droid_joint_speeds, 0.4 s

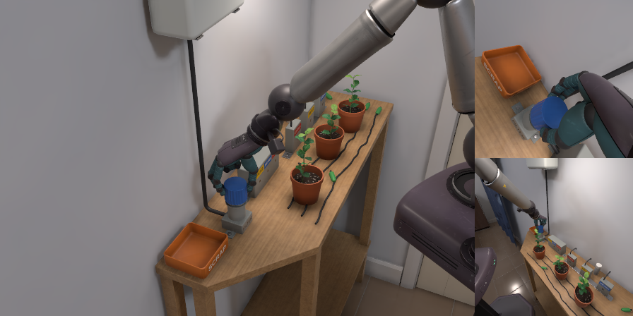R joints -30 29 17 107 5 9 -20, 407 385 115, 0 -1 -100, 54 84 -1, 44, tips 14 17 124, 24 76 125, 7 77 125, -10 41 57, -22 42 52. Torso joints 688. Camera -359 847 851, 69 -42 -59, -55 -84 -4

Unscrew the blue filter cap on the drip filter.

[0.79, 0.57, 0.93, -0.44, -0.14, 0.86, -1.50, 0.70, 0.001, 0.002, 0.000, 0.000, 0.000, 0.000, -0.001, -0.003, 0.000, 0.000, 0.000, 0.000, 0.000, 0.000, 0.000, 0.001]
